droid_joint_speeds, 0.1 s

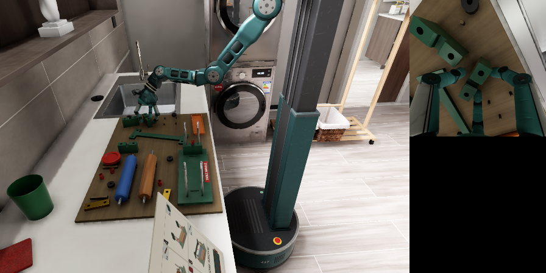R joints 16 29 64 35 -60 129, 610 -84 41, 11 6 -99, -89 -44 -12, 53, tips 0 -35 153, 30 17 153, -30 17 153. Torso joints 835. Base. Camera 364 1038 672, -3 -83 -56, -100 5 -2

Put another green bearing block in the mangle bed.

[0.00, 0.00, 0.00, 0.00, 0.00, 0.00, 0.75, 0.000, 0.143, 0.001, -0.084, -0.045, 0.001, 0.085, -0.056, 0.001, 0.000, 0.000, 0.000, 0.00]
